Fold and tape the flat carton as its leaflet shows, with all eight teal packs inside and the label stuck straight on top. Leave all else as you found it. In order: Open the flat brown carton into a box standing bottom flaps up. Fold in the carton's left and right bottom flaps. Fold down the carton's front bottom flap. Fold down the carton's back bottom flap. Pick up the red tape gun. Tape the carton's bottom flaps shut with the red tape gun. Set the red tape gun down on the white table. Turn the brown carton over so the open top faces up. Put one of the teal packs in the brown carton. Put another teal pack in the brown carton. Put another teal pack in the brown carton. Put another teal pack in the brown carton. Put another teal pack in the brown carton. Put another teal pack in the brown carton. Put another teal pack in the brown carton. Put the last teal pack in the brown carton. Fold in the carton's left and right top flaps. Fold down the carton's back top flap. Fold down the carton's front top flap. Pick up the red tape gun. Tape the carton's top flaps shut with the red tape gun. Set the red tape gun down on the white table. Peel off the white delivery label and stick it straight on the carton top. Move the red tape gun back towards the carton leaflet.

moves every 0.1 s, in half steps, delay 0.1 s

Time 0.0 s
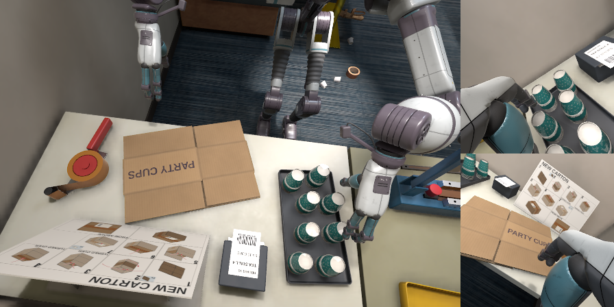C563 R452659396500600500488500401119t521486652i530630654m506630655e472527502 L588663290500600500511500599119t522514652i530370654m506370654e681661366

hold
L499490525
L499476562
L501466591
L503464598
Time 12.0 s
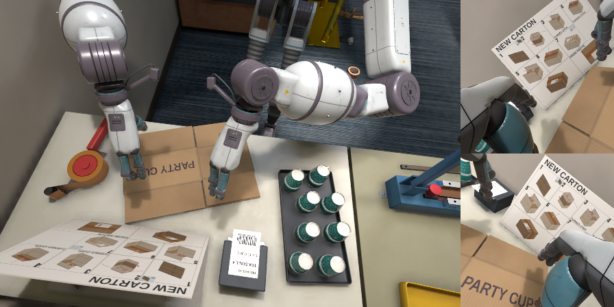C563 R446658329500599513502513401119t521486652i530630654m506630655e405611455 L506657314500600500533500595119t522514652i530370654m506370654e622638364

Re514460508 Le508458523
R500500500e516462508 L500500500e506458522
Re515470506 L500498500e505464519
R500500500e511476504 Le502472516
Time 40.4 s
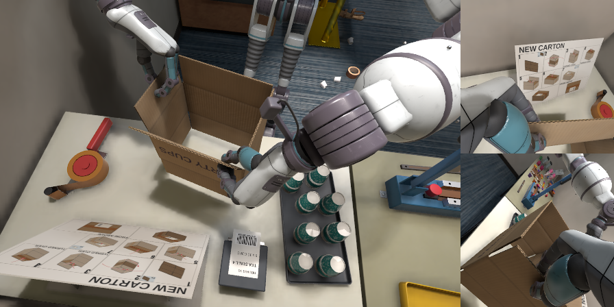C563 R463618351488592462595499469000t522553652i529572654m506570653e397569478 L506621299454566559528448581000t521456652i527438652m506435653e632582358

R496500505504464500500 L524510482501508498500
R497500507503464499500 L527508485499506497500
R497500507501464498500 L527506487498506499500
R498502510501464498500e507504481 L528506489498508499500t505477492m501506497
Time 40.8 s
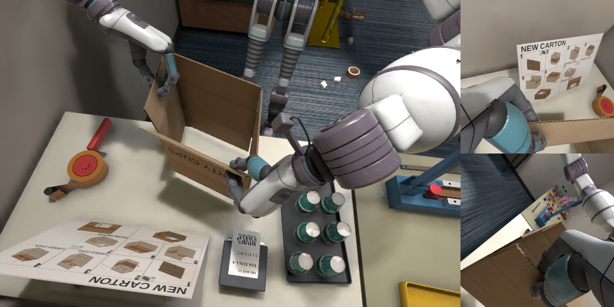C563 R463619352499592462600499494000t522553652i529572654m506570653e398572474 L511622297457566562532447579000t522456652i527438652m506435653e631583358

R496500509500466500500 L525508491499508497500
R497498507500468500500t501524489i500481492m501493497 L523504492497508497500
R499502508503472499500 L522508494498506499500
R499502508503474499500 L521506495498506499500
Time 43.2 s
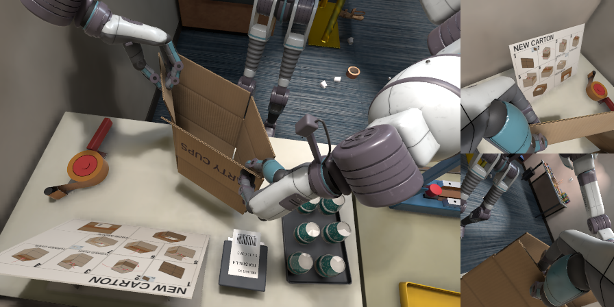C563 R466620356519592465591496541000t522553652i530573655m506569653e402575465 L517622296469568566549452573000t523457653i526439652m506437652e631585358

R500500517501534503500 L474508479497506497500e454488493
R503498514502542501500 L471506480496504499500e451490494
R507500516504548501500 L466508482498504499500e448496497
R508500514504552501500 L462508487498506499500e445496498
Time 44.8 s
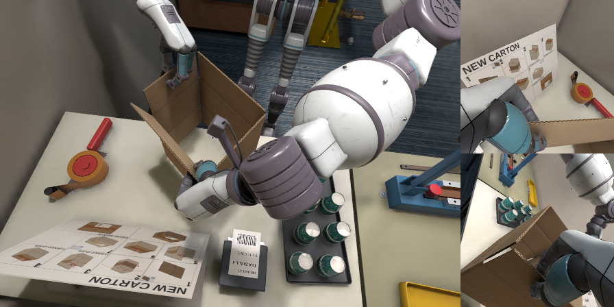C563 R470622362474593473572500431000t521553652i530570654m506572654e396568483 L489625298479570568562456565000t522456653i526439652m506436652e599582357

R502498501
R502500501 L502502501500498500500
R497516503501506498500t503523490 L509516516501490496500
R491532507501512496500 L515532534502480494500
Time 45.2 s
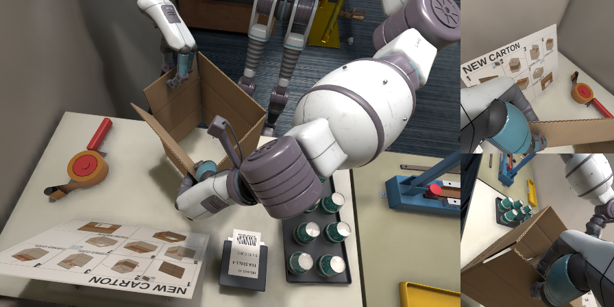C563 R470622362474593473572500431000t521553652i530570654m506572654e396568483 L489625298478570567561456566000t522456653i526439652m506436652e600583357

R493536506501512496500e499508508 L514538531503482497500
R499524504 L508526514t501480493i503513494m500504498
R500512500 L500512500t500492498i502505498m500502499
L498510499t500501500i499500500m501500500
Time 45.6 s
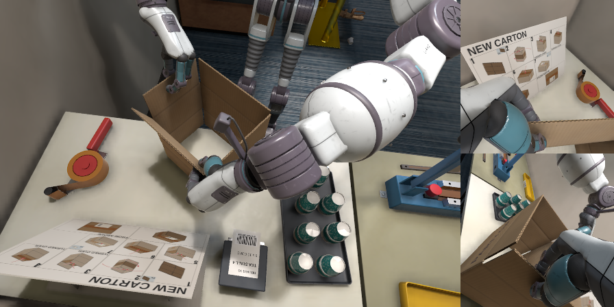C563 R470628363474593475568499426000t521553652i530570654m506572654e396570485 L491632302473570566554454571000t522456653i528439652m506435652e609587358

Li498499500m500499500
Li499499500
Lt500500499i499499500m500498500
Lt500502500i499497500m500497500
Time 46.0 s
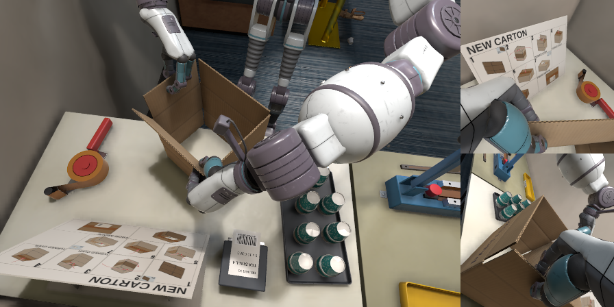C563 R469628363474593475568499426000t521553652i530570654m506572654e396570485 L491632302473570566554454570002t522459653i526437652m506434652e609588358

Lt500505500i499490501m500491501
Lt499506500i502488501m500490501
L498498499i503489502m500492502
Lt500501500m500496501
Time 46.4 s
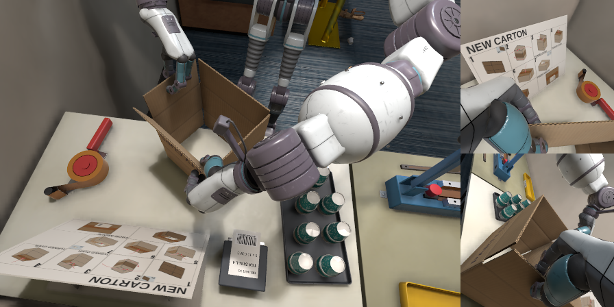C563 R469628363474593475568499426000t521553652i530570654m506572654e396570485 L491633303473570566554454570017t521464653i527427653m506425653e609588358

Lt500498500i502497501m500498501
Rt503519493i499485494m500493498
R500504500t501507497i499494498m500497499 Li501499500
Rt500499500i500501500m500501500
hold
Rm500501500 Lt500499500
Rt501500500i500501500m500501500
Rt500499500i500501500m500501500
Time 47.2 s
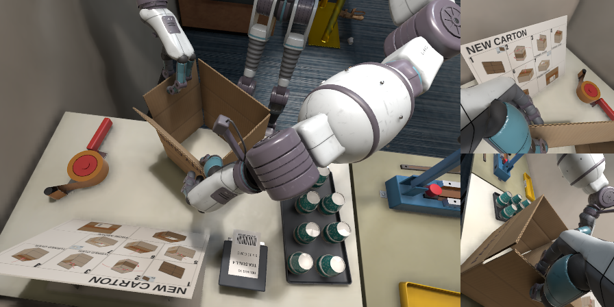C563 R469628363474593475568499426002t521550653i530572654m506574654e396570485 L491632302473570566554454570020t521463653i529422654m506422654e609588358

Rm500501500 Lt500499500
Ri500501500m500501500 L501496496
Rt500495500i500505500m500504500 L515466467t500499500
R500498500501500498500t500488500i500509500m500508500 L532432440497500501500e489452489
R501494498499498491500t500485500i500511500m500511500 L551434453483502504500
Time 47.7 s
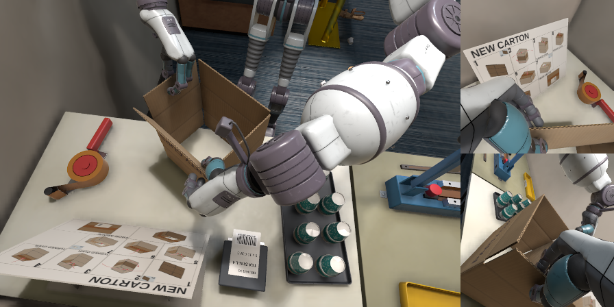C563 R469629364474593475568499426008t521547653i530575654m506577654e396570485 L493628298473570566554454571020t521463653i529422654m506422654e608587357

R501496496498494482500t500485500i500512500m500512500 L562470494467506508500
R501496496498494478500t500487500i500511500m500511500 L570494525456508513500
R502492494496494477500t500488500i500511500m500511500 L570494534454508514500t500498500m500501500
R501490496496494477500i499506500m500506500 L568496535456506515500t500496500i500504500m500505500
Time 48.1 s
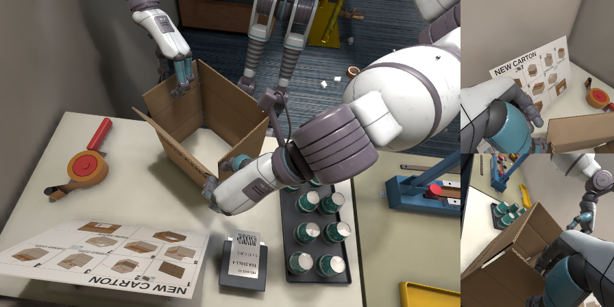C563 R470628363487596474569490429041t521530653i530590654m506591654e395571488 L505622296471582548559476577019t521462653i530422654m506422654e625583357

R499494497496494477500 L563502537456506513500t500496500e628514535
R498496495497494475500i500499500m500499500 L557504542456508513500t500499500i500502500m499500500e621512541
R498494495497494475500m500498500 L552506548456508515500t500494498i500503499m500502499
R500492496496494477500 L542512557457508516500t500499500i501500500m500501500
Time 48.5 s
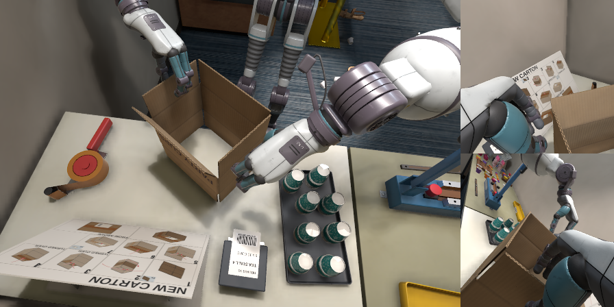C563 R471626362504595471570476432051t521523653i530594654m506595654e394572492 L518622303464591521564508577012t522458653i529425654m506425654e652586364

R501492496496494477500 L529514563458508514500t500497500i500501500
R500492496496494477500 L514510546473506509500t501492498i500505499m500503499
R497494497496494477500 Lt500501500i500501500m500499500
R495496496496494477500
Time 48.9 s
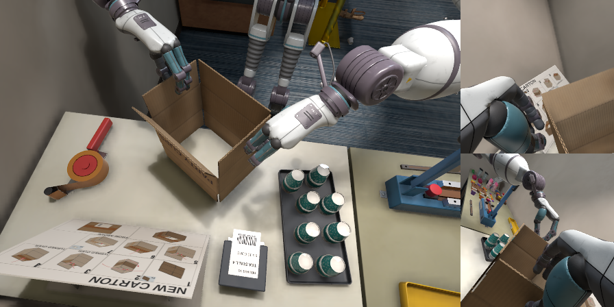C563 R472624361521593468567463436050t521523653i530593654m506594654e394576494 L523623313458591499565531569003t522452652i530429654m506428654e669591373

R496496494498494478500 Lm500498501
R498496495498496484500e501514503
hold
hold
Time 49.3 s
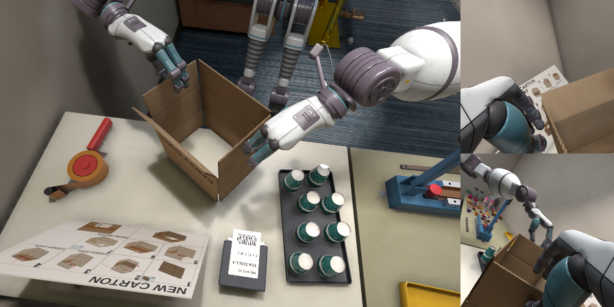C563 R471623360534588468564453439050t521523653i530593654m506594654e395580496 L523624312458591500565530569010t521457653i530427654m506426655e669591373

hold
R519502484 L478500524503500499500
R537502467 L455500545505500498500e473504487
R541506460 L447506548508500497500
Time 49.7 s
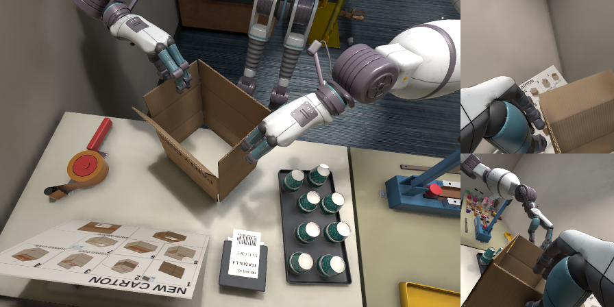C563 R474623358534588467564453439050t521522653i530593654m506594654e395580495 L520624316458591501566529570010t521457653i530427654m506426655e669592373

R535512464 L457514539508500497500i500499501
R533522470t501503500 L462524537510502497500
R532526472 L466530532508502497500
R529532475t502503500 L468534526508502497500
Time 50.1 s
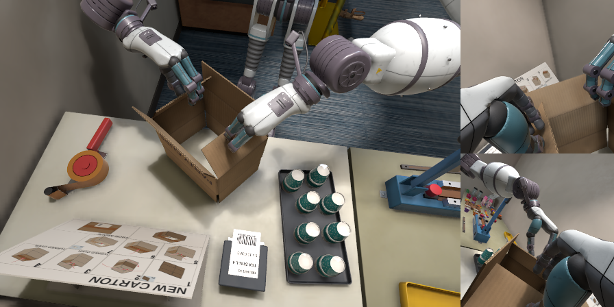C563 R481625351534589468564454439052t520521653i530593654m506594654e397582485 L512627323460592506566524571009t518456652i530426655m506426655e662594370

R525540480501500498500t503504500 L472540521510500497500t506502502
R519544484t503506500e509518478 L476544517510500497500t507502502
R516546487e509520482 L482550514510500497500t508503502
R507546492498500499500e508522490 L487550510510500497500t508504502
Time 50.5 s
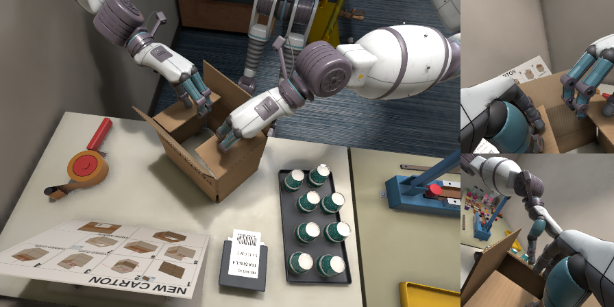C563 R486632347534589469564454439050t521523653i530593654m506594654e399585479 L508633327463592512567518572007t518454652i530426655m506426655e657597369

R503546497t502502501 L491548507508500497500t507506502
R501538498 L491542507t506509503
Rt501496502 Lt506511503m500501500
Rt501491502 Lt506512503
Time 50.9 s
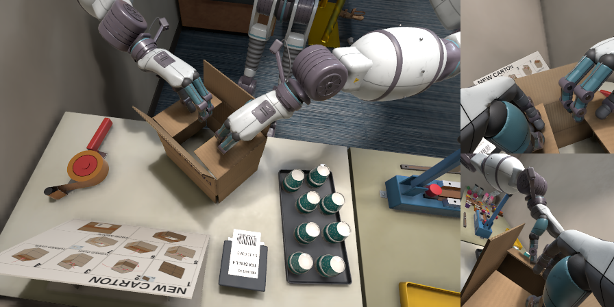C563 R486636348533589468565454439041t522532652i530593654m506594654e400587478 L508636328464592514567515572004t521451652i530426655m506425654e655597369

Rt501489502 Lt506514503m500502500
R506528491t501486502 L489536502t507515503
R504512495t500485502 L495516502t507515504
R500498500t500483502 L500498500t507516504e507492498
